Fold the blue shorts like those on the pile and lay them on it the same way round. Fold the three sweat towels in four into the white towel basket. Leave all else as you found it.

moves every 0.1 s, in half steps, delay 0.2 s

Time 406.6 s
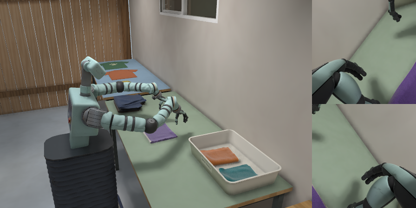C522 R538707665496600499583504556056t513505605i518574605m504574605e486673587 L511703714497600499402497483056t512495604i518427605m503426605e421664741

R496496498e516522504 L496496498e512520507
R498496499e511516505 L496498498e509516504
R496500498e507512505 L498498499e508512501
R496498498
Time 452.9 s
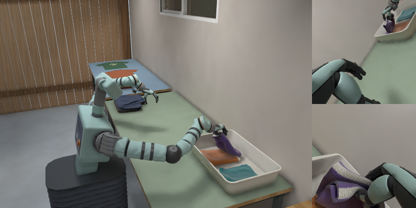C522 R594698597536592515586462535008t513531604i516552605m504552605e515679522 L487673678514599500401514497061t513497604i517424605m503424605e394653710

R478522491495500513500
R478520491495500511500
R480520492495500511500
R480520492497500512500
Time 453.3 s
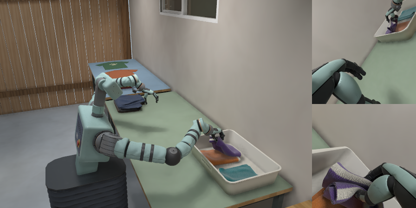C522 R589705595527596511589471536008t513531604i516552605m504551605e515681520 L487673678514599500401514497061t513497604i517424605m503424605e394653710

R481518492495500511500
R481516492496500509500
R481516492496500509500
R483514493496500509500
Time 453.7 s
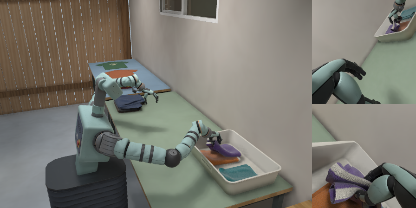C522 R585710593520598508591479537008t513531604i516551605m504551604e514682519 L487673678514599500401514497061t513497604i517424605m503424605e394653710

R483514493496500509500
R485512494497500507500
R487510495499500508500
hold
